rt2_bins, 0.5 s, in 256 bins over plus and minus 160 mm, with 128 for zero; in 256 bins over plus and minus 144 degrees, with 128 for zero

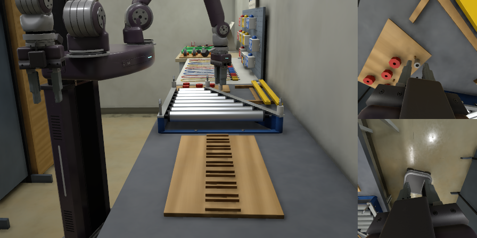R 102 -444 147, 0 0 -100, -92 -40 0, 40. L 353 369 47, 0 0 -100, 69 -72 0, 30. Base. Camera 674 -1123 325, -32 91 -28, 95 32 -3

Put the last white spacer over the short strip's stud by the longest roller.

0 128 128 128 128 128 128 146 129 128 119 128 128 128 172 128 128 128
